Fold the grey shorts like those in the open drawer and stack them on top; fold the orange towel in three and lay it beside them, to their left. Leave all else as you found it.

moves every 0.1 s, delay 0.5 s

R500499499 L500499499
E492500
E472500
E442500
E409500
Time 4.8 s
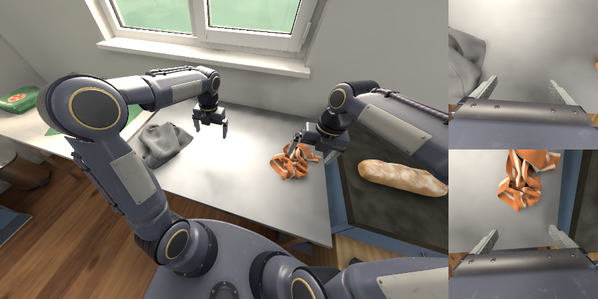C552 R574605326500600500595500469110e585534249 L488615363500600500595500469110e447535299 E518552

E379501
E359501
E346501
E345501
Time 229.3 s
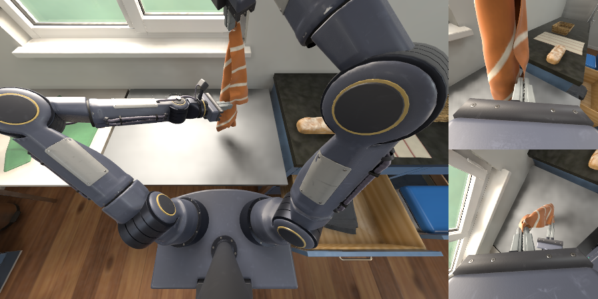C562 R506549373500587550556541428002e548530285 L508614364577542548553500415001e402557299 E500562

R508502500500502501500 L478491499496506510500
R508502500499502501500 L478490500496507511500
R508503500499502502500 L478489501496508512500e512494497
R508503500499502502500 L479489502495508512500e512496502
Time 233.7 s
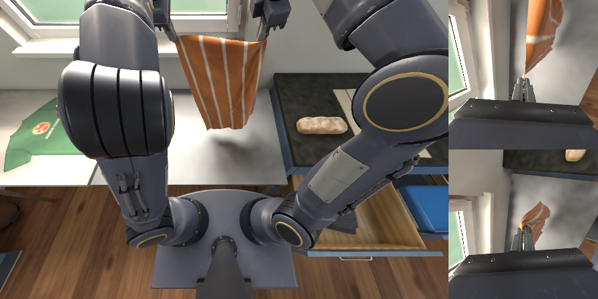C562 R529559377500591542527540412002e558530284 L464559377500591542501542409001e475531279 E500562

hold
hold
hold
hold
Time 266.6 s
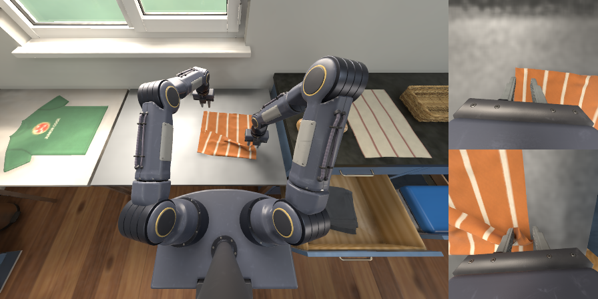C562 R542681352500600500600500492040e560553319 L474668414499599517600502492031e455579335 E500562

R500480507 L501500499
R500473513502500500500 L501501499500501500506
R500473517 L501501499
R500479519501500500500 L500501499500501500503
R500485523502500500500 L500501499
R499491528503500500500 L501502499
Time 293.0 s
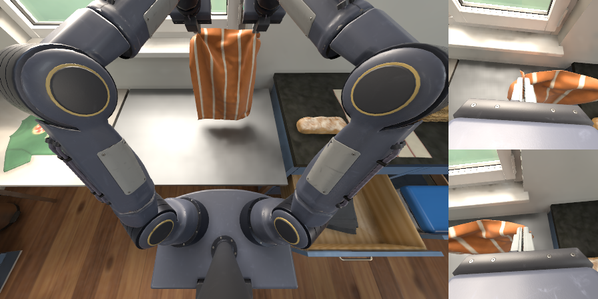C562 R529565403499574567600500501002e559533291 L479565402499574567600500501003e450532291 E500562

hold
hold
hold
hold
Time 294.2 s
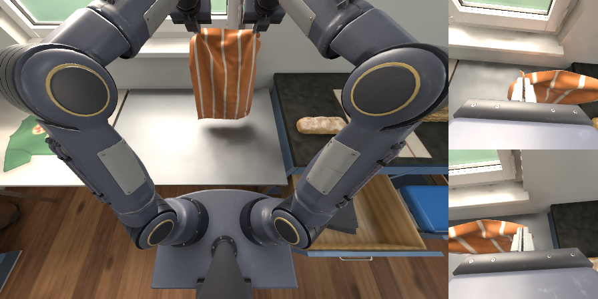C562 R529565403499574567600500501002e559533291 L479565402499574567600500501003e450532291 E500562

R500504514 L500504513
R499505506 L500505506
R499508500500500500500 L500508500500500500500
R500511495499500500500 L500512496499500500500
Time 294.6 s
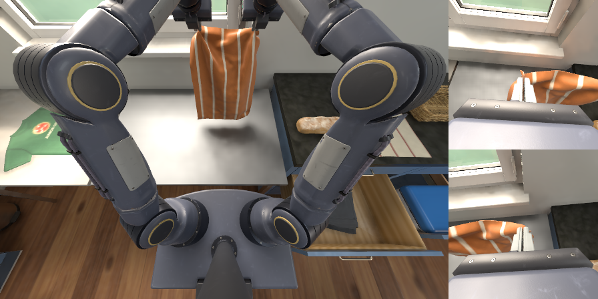C562 R529565407499574567600500501002e557535297 L479565406499574567600500501003e452535297 E500562

R501513491 L500513491
R500513488499500500500 L500513487499500500500
R500510485498500500500 L500510484498500500500
R500507483498500500500 L500507483497500500500
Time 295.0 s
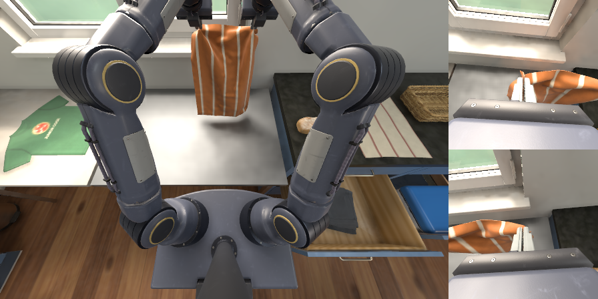C562 R529568416499574567600500501002e554539303 L479568415499574567600500501003e455539302 E500562

R500506481498500500500 L500505482
R500505478497500500500 L500505479498500500500
R500504477497500500500 L500504477497500500500
R500504477497500500500 L499505476
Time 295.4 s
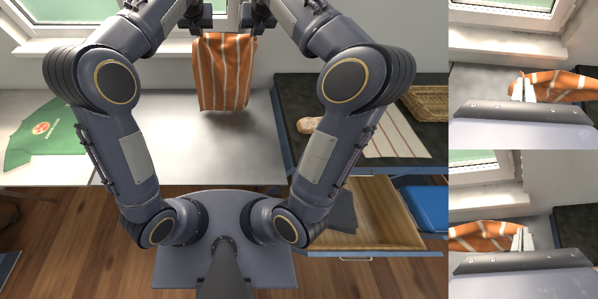C562 R529573414499575566600500501002e556537300 L479573413499575566600500501003e453537299 E500562

R500505477497500500500 L500506477497500500500
R500506477496499500500 L500506477496500500500
R500507476496499500500 L500506476495499500500
R500507475496500500500 L500507475496500500500
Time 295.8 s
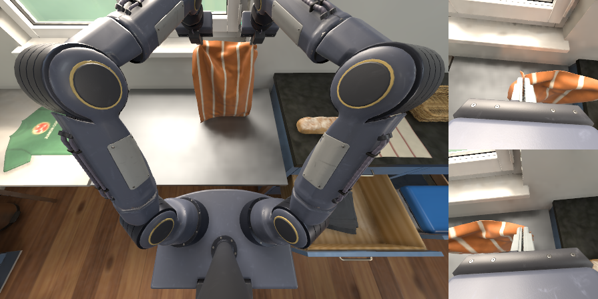C562 R529576406500577563600500501002e558534295 L479576405500577564600500500003e451534294 E500562

R500507475496500500500 L500507475496500500500
R500508474496500500500 L500508474496500500500
R499509474495500500500 L500510474495500500500
R500511473495500500500 L500511473495500500500
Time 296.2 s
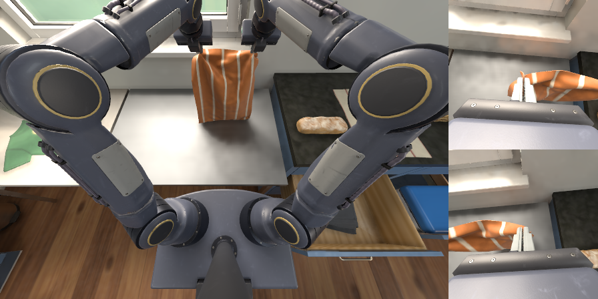C562 R529579396499580560600500501002e561532289 L479579396500580560600500501003e448531288 E500562

R500513473495500500500 L500513473495500500500
R500514473495500500500 L500514473495500500500
R500515474495500500500 L500515474495500500500
R500516475495500500500 L500516475495500500500
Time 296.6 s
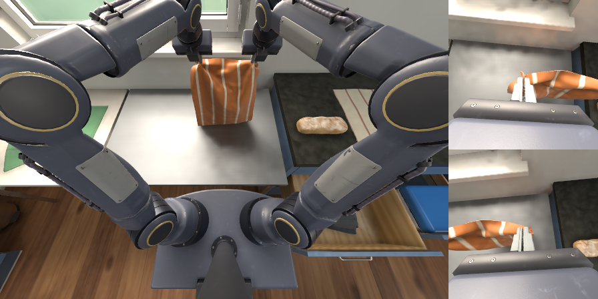C562 R529582386499583555600500501002e564530283 L479582386500583555600500501003e445530283 E500562

R500516476495500500500 L500516476495499500500
R500515478496500500500 L500515478496499500500
R500516479496500500500 L500516479496500500500
R500516480496500500500 L500516480496500500500
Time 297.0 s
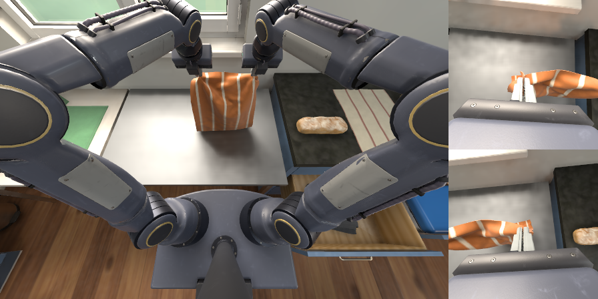C562 R529588375499587549600500501002e567529278 L479588375500587549600500501003e441528277 E500562

R500517480495500500500 L500517480495500500500
R500517480495500500500 L500517480495500500500
R500517481496500500500 L500518481495500500500
R499518481496500500500 L500518481496500500500
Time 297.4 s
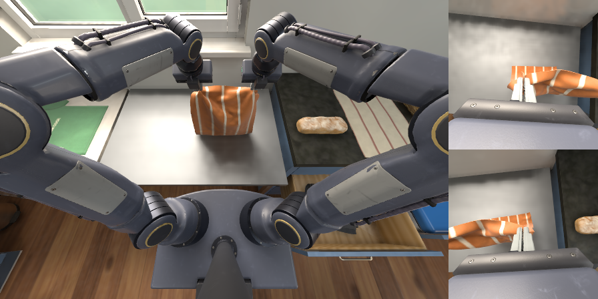C562 R529595365500590543600500501002e570528274 L479595365499590543600500501003e439528274 E500562

R500518481496500500500 L500518481496500500500
R500519481495500500500 L500519481496500500500
R500520481495500500500 L500520481495500500500
R500522481495500500500 L500521481495500500500
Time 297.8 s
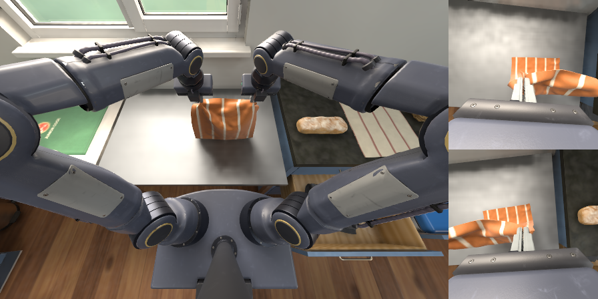C562 R529603357500593537600500501002e571528272 L479603357500593537600500501003e437528272 E500562

R500523480496500500500 L500523480495500500500
R500524480496500500500 L500524480495500500500
R500525480495500500500 L500525480496499500500
R500525481495499500500 L500525481496499500500
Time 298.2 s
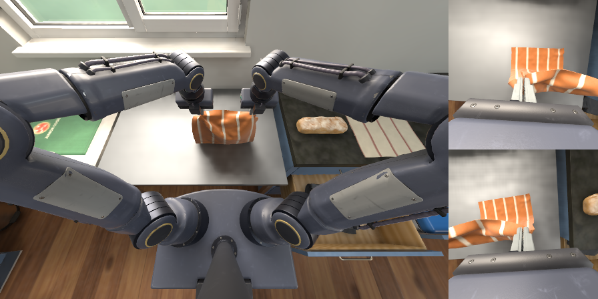C562 R529611350500595532600500501002e572528271 L479611349500595532600500501003e437528271 E500562

R500525481495500500500 L500525481495500499500
R501523481495500500500 L500523482495500499500
R500523482495500500500 L500523482495500500500
R500522483496500500500 L500522483495500500500
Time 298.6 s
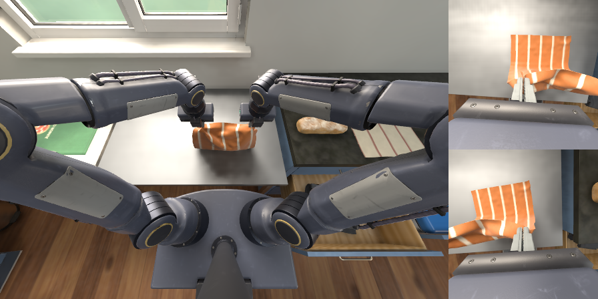C562 R529621342500597525600500501002e572528271 L480621341500597525600500500003e437528272 E500562

R500520485496500500500 L500520484496500500500
R500518485496500500500 L500518485496500500500
R500517486496500500500 L499517486496500500500
R500516487496500500500 L500516488496500500500
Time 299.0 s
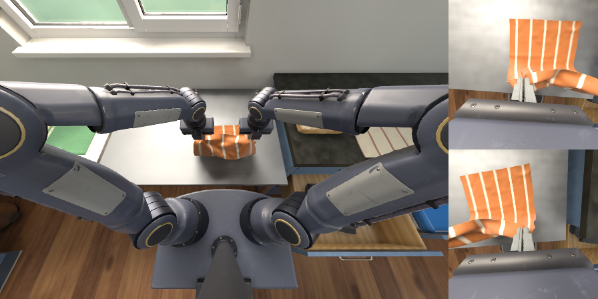C562 R529630335500598519600500501002e570529274 L480630335500598519600500501003e439528274 E500562

R500515488496500500500 L500515488496500500500
R500513489496500500500 L500513489496500500500
R500508493 L500508493
L500502497
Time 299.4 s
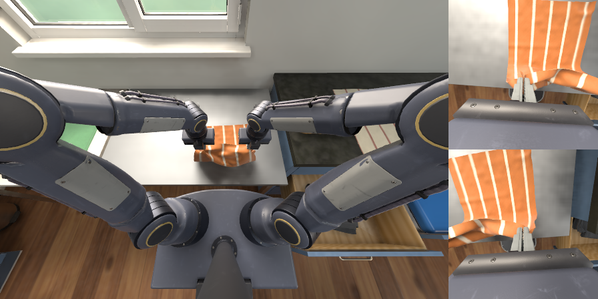C562 R530641328500599512600500501002e568529278 L480641327500599512600500501003e442528278 E500562

hold
hold
hold
hold
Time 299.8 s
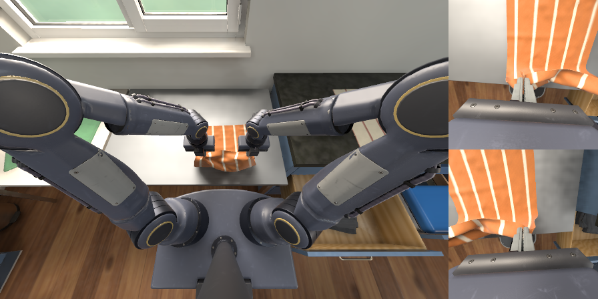C562 R530647323500600506600500501002e565530282 L480647322500600506600500501003e445529282 E500562

hold
hold
R501508501500499500500 L501508499500499500500
R501517502500498500500 L501517499500498500500
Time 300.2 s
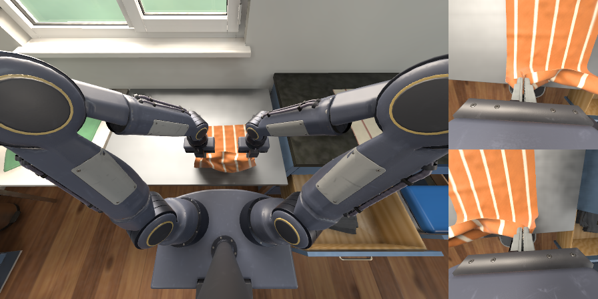C562 R530648322500600505600500501002e565530283 L480648322500600505600500501003e445529282 E500562

R502520504500497500500 L502520500500497500500
R502518505 L502518501
R502517507501498500500 L501517502501498500500
R501517509501498500500 L501517505501498500500
R501516511501498500500 L501516508501498499500
R501514512501498500500 L501514510501498499500
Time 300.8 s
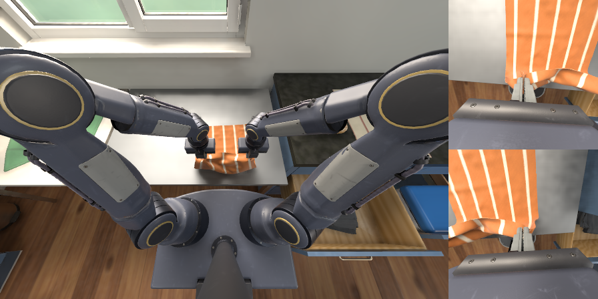C562 R530650323500600505600500502002e563531287 L480650322500600505600500501003e448530286 E500562

R500514513 L500514511501498500500
R500514513501499500500 L500514511
R501514514502499500500 L501514512502499500500
R501513513502499500500 L501513512
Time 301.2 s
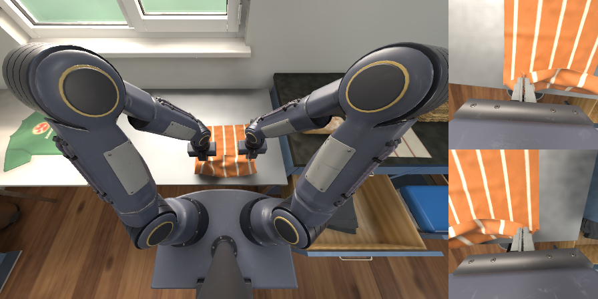C562 R530660326500600506600500505002e559534294 L481660323499600505600500505003e454533292 E500562

R500512513502499500500 L501512512502499500500
R500513513 L500513513502499500500
R500513513502500500500 L500513512502500500500
R500513513502500500500 L500513513502500500500
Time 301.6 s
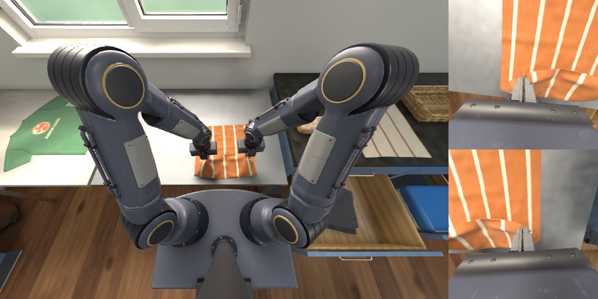C562 R531666332500600506600500507002e555538302 L481666328500600506600500507003e458537299 E500562

R500513513502499500500 L500514513502500500500
R500514513503499500500 L500514514503500500500
R500514513503500500500 L499514513503500500500
R500513513 L500513512
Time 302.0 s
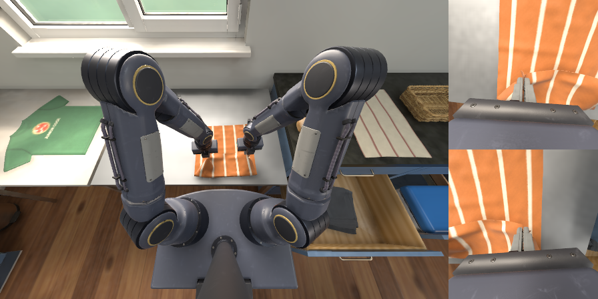C562 R531672338500600509600500508002e552542308 L481672334500600509600500509003e463541305 E500562

R500508508502500500500 L500508508
L500502503501499500500
hold
R499499499
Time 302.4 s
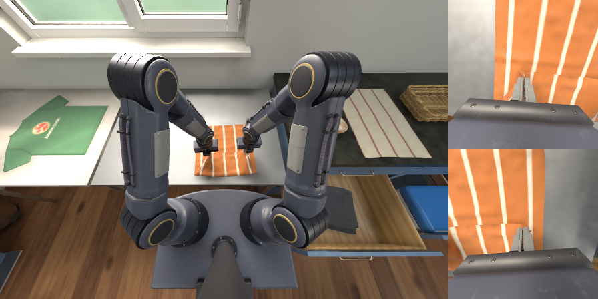C562 R531678344499599512600499509002e548547314 L481678340500599512600499508003e467546310 E500562

hold
R500500500
R500502501 L500502501
R500503502 L500504503
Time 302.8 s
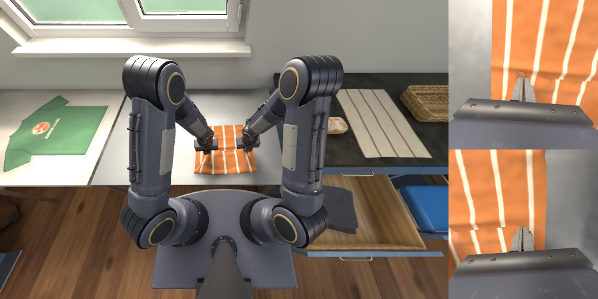C562 R531682348500599514600499509002e545550316 L481682344500599514600499509003e469550313 E500562

R500504502 L499505505
R500504502500500500510 L499503505500500499510
R502502501500500500507 L497502502500500500507
R503500500500500500514 L495500500500500500518
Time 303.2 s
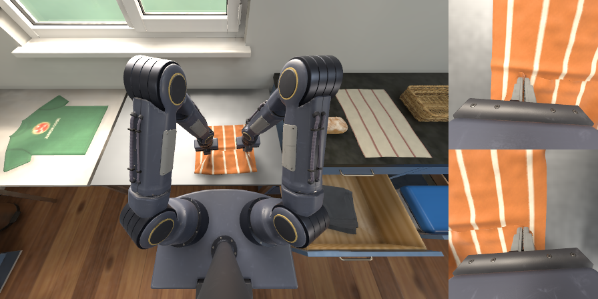C562 R531682348500599514600499509002e545550317 L481682344500599514600499509003e470550313 E500562

R504499500 L494499499
R504499500500500500521 L494499498501500500528
R505499500 L494500498
R505500499500500500520 L494499498500500500516
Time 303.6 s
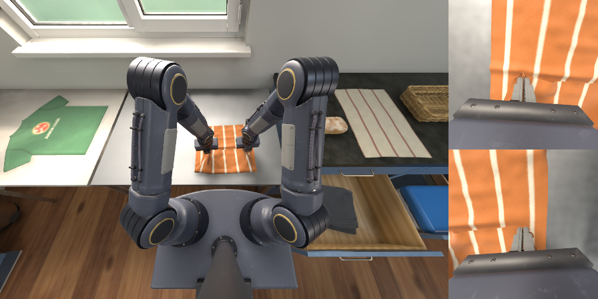C562 R531684349499599514600499509002e545552318 L481684346500599514600499509003e469552315 E500562

R504500499 L494499499
R504499500500500500507 L494499499500500500510
R505499500 L494500499
R505499499500500500508 L494500499500500500510
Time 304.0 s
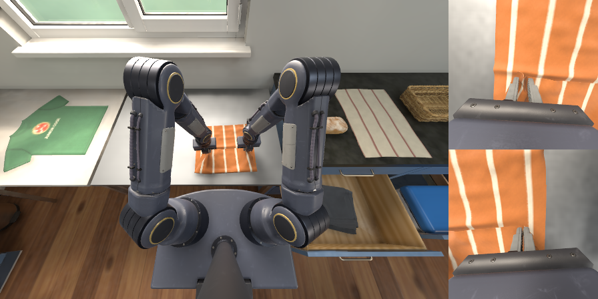C562 R532684349499599514600499509003e546552319 L479684346500599514600499509018e468551316 E500562

R504500499 L494500499
R504500499 L494499498
hold
R501499499
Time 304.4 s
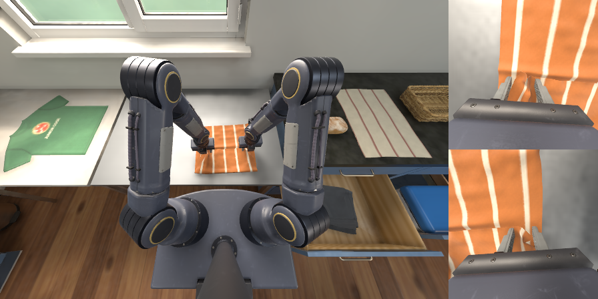C562 R534684350499599514600499509038e548552319 L476684345500599514600499509052e466551316 E500562

hold
hold
R501490499 L499490499
R501481499 L499481499
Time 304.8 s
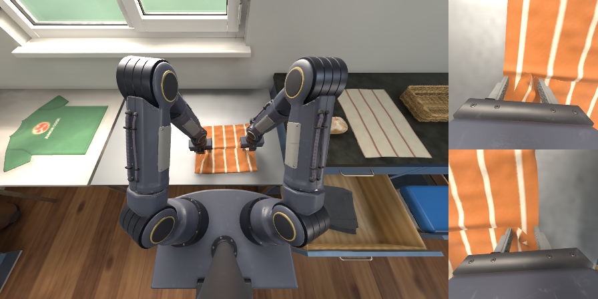C562 R536684350499599514600499509046e550552319 L474684345500599514600499509062e464551316 E500562

R501477499 L498478499
R501480500500500500503 L498480500500500500497
R502483504498500500500 L496483505498500500500
R502485510496500500506 L495485510496500500500
R502487518496501500500 L493487520495500500500
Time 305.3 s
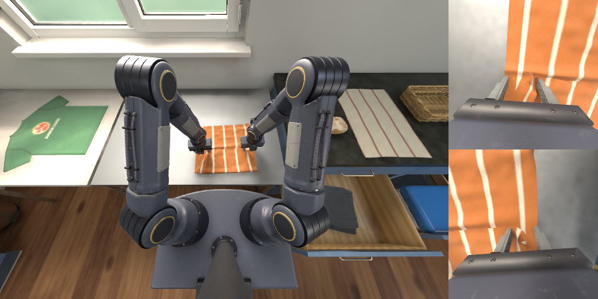C562 R537684350499599513600499509046e551551318 L473684345500599514600499509062e463550315 E500562

R501488526496501500503e516509508 L492488529496500500496
R501489533495500500500e513514513 L490489537496501500500
R501492535495500500500e508517515 L490491538496501500500
R500495522e503512511 L493495524497500500500
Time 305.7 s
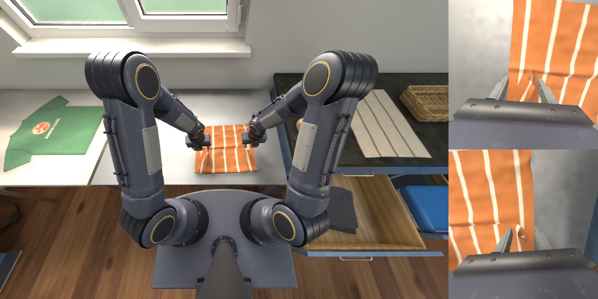C562 R537674351499599513600500509046e557546313 L472674346500599513600499508059e456545311 E500562

R500498507 L498498508
hold
hold
R498501487500493500496 L506501490500501500496
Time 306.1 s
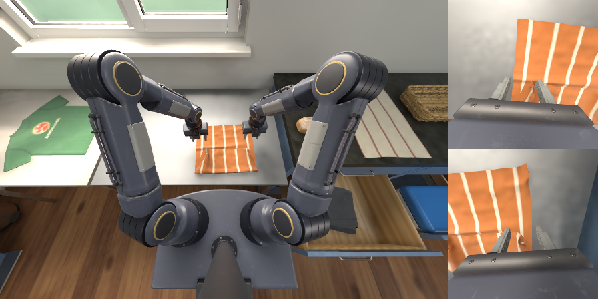C562 R538669361500600506600500508055e564550316 L468669358500600506600500508055e447547313 E500562

R496502475499487499492 L513502480499502500493e504497497
R495502470499485499500 L516502476
R495504473499484500496 L514504478500502500490
R495505475499484500500 L513506481499502500500
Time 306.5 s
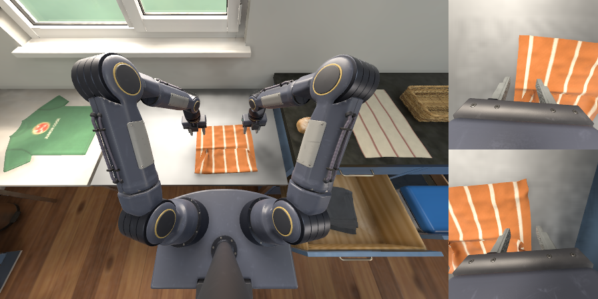C562 R538668367500600503600500508055e564552318 L467668364500600503600500508055e445550316 E500562

R496506477499484500497 L512506482499502500496
R496507479499484500500 L510506483499502500500
R497507482499485500496 L508507484499502500496
R497508484499484500500 L507508487
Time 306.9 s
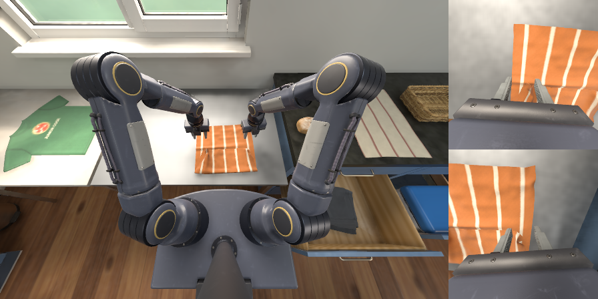C562 R537669359500600502597499523047e565550316 L471669358500600503600500506048e447549314 E500562

R497508487499485500500 L506508489499501500500
R497510489500491500500 L505509490
R498511491 L505511491
R498511492 L503512493
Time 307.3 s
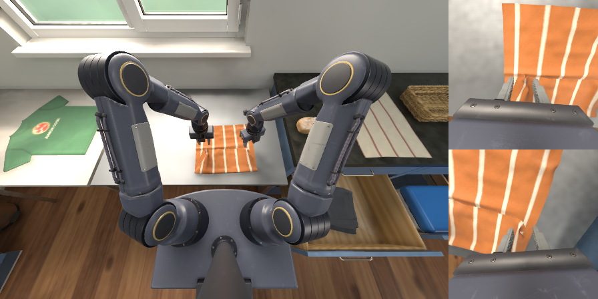C562 R535671350500600501590500543040e565549315 L476671351500600502600500503040e451548314 E500562

R498512495 L502512495
R499512497 L501512497
R500511499 L500511498
R500509499 L500510499
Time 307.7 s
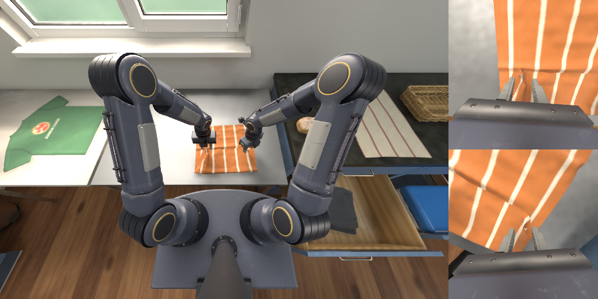C562 R534676344499600500578500562036e565550316 L479676346500600500600500501036e454549315 E500562

R500508499 L500508499
R500505499 L500505499
hold
hold
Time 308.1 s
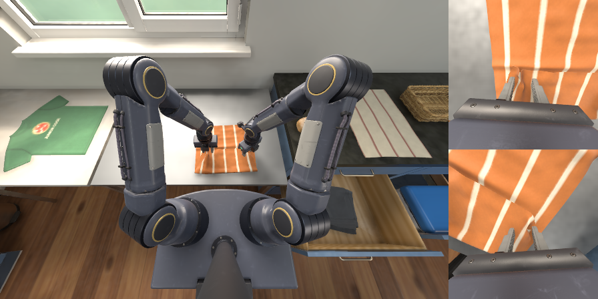C562 R533681342500600500578500562036e561553319 L480681344500600500600500501036e458552318 E500562

hold
R501500500500500500505 L498499500500501500507
R502500501500500500510 L496499500500501500514
R502499501 L496499499
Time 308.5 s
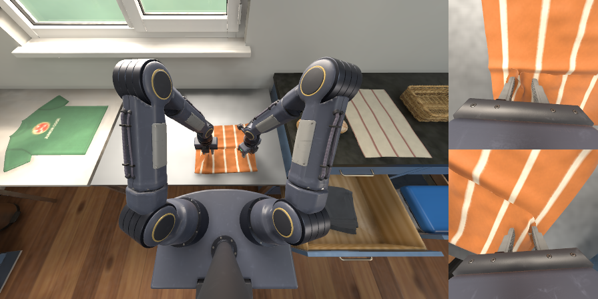C562 R533685342499600500578500562036e560555321 L480685343500600500600500501036e459554320 E500562

R502499501500500500515 L496500499500500500521
R502499501 L496500499
R502500501500500499505 L496499499500500500528
R502500501 L496499499
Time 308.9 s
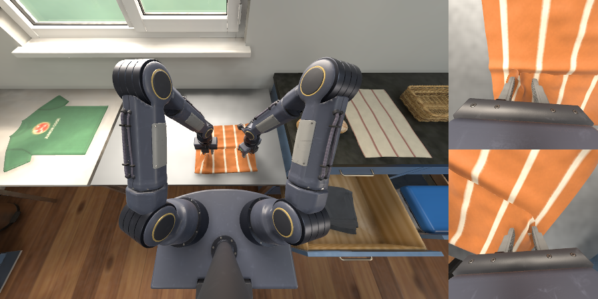C562 R534685342499600500578500562036e560555321 L480685344500600500600500501036e459554320 E500562

R502499501500500500505 L495500499500500500535
R502499501 L495500499
R502499501500500500505 L496499499500500500516
R502500501 L496499499
